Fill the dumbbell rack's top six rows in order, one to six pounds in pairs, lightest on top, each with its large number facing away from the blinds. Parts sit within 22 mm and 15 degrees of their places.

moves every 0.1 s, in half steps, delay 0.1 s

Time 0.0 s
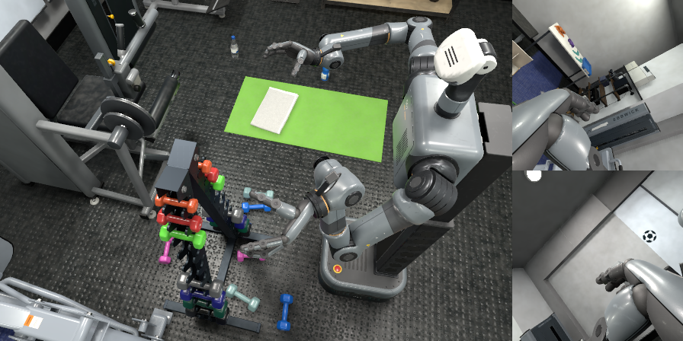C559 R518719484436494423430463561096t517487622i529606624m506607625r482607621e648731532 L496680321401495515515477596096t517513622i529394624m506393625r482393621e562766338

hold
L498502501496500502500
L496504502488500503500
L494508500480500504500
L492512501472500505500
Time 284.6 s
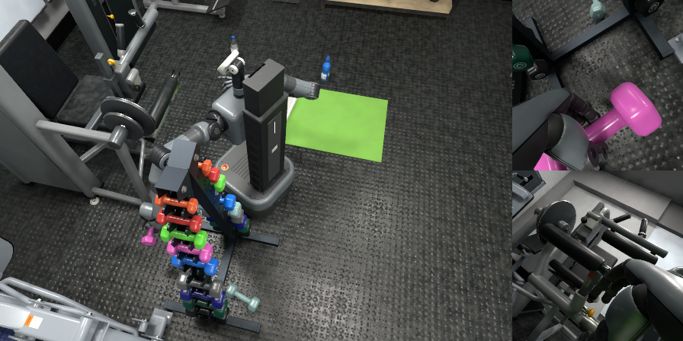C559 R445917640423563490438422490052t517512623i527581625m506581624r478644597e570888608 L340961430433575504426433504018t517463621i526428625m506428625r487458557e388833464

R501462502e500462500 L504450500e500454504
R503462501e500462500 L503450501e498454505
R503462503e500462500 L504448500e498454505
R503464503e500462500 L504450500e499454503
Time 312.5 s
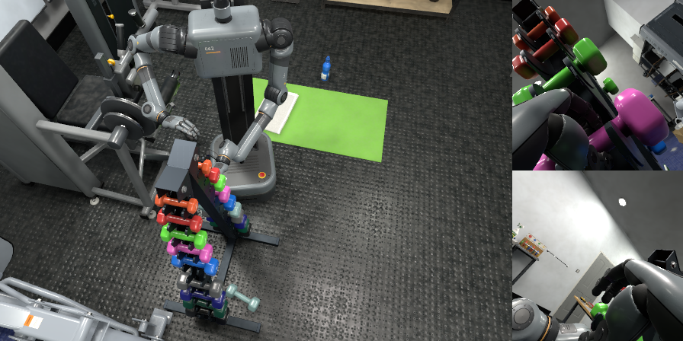C559 R425812475562563453551422464052t517512623i527581625m506581624r478644597e358781585 L441848427477558422516582556028t516478624i525434624m506433623r486457556e516817538

Lt501510500i501489501r500500506
Lt500504500m500495501r500501507
Lt500499500r500502506
Lr500502505
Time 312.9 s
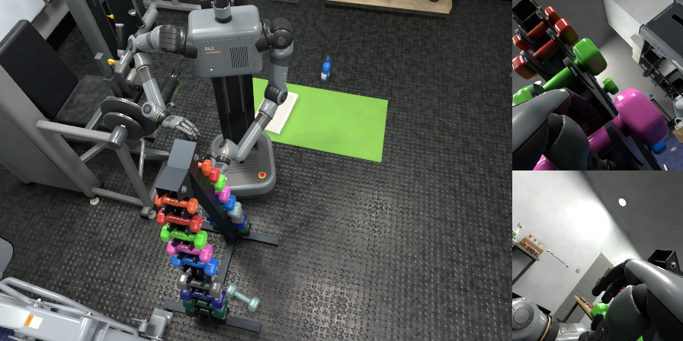C559 R425812475562563453551422464052t517512623i527581625m506581624r478644597e358781585 L441848427477558422516581556050t517488623i526421625m506421624r487458563e516817538

Lr500501502
hold
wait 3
L502500499499500503500
hold
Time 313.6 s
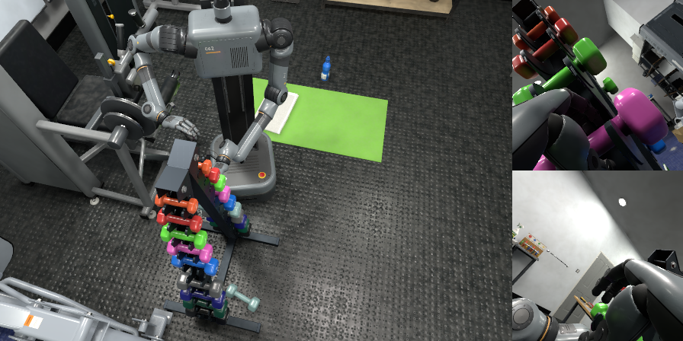C559 R425812475562563453551422464052t517512623i527581625m506581624r478644597e358781585 L441848427477558422516581556049t517486623i526421625m506421625r487460567e516817538

L502500499
hold
hold
L504492514
L507484532
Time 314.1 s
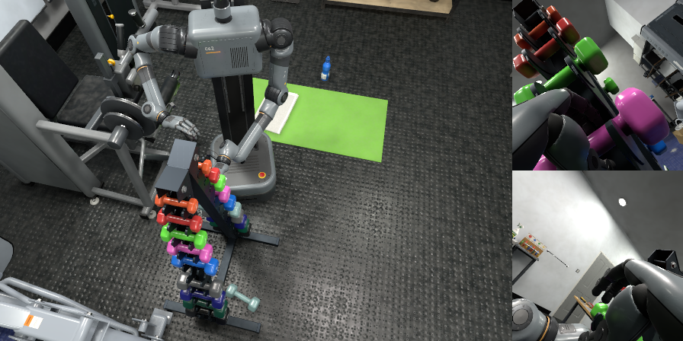C559 R425812475562563453551422464052t517512623i527581625m506581624r478644597e358781585 L441848427477558422515582556049t517486623i526421625m506421625r487460567e517817538

L513478551
L519474566
L524472579
L531474580501500502500e525498591
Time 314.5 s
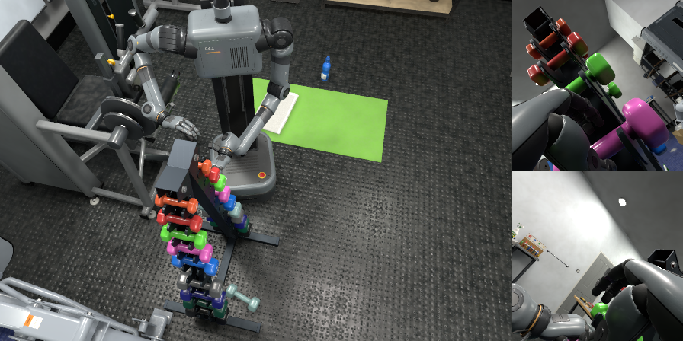C559 R425812475562563453551422464052t517512623i527581625m506581624r478644597e358781585 L444844437477558422515582556049t517486623i526421625m506421625r487460567e520818549

L552472563508498503500e523492592
L576470538514496503500e517488588
L590468523516496502500
L593468520516496502500
